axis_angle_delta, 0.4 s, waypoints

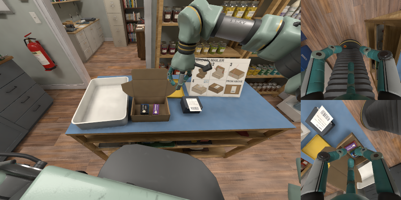R 490 -37 313, 0 0 -100, -54 84 0, 24, tips 0 -20 147, 17 10 146, -17 10 146. L 32 515 128, 0 -1 -100, 88 47 -1, 52, tips 0 33 147, 30 -17 147, -30 -17 147. Base. Head 11 47. Camera 103 17 606, 67 13 -73, 19 -98 0

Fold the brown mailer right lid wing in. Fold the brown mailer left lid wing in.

right position: 5.3 -0.7 -2.7; rotation: 0.00 0.00 1.00 43.6; gripper: 2.4; index: 0.1 0.0 0.0; middle: -0.1 0.0 0.0
left position: 10.9 -1.8 0.1; rotation: 0.00 0.04 -1.00 3.3; gripper: 3.0; thumb: 0.0 -1.2 -0.1; index: -1.2 0.7 -0.2; middle: 1.2 0.6 -0.2
base: 0.0 0.0 0.0
head: 0.1 0.0
